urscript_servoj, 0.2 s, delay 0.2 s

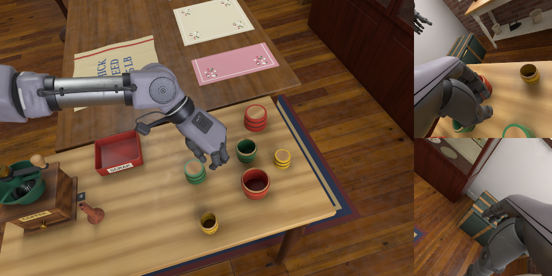R joints 28 -15 57 161 50 -170, 623 -10 216, 0 0 -100, 100 0 0, 96, tips 15 -12 123, 26 105 124, 5 106 125, -16 106 122, -40 102 103. L joints -32 18 108 48 -52 -60, 230 269 117, 0 0 -100, -63 78 0, 12, tips 15 -34 124, 22 -61 125, 5 -61 125, -11 -40 66, -27 -38 59. Torso joints 703. Base. Camera 172 -55 664, 12 57 -81, 93 -34 -11
servoj([0.4952, -0.2578, 0.9980, 2.8056, 0.8708, -2.9600]) # right
rq_move(0) # right
set_thumb([0.015, -0.012, 0.123]) # right
set_index([0.026, 0.105, 0.124]) # right
set_middle([0.005, 0.106, 0.125]) # right
set_ring([-0.016, 0.106, 0.122]) # right
set_little([-0.040, 0.102, 0.103]) # right
servoj([-0.5663, 0.3072, 1.8927, 0.8385, -0.9140, -1.0541]) # left
rq_move(223) # left
set_thumb([0.015, -0.034, 0.124]) # left
set_index([0.022, -0.061, 0.125]) # left
set_middle([0.005, -0.061, 0.125]) # left
set_ring([-0.011, -0.040, 0.066]) # left
set_little([-0.027, -0.038, 0.059]) # left
set_torso([0.703])
set_base([0.000, 0.000, 0.0000])

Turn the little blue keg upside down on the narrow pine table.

servoj([-0.5915, 0.2580, 1.8863, 0.6508, -0.8018, -0.9050]) # left
rq_move(168) # left
set_thumb([0.015, -0.022, 0.124]) # left
set_index([0.023, -0.072, 0.125]) # left
set_middle([0.005, -0.072, 0.125]) # left
set_ring([-0.012, -0.041, 0.066]) # left
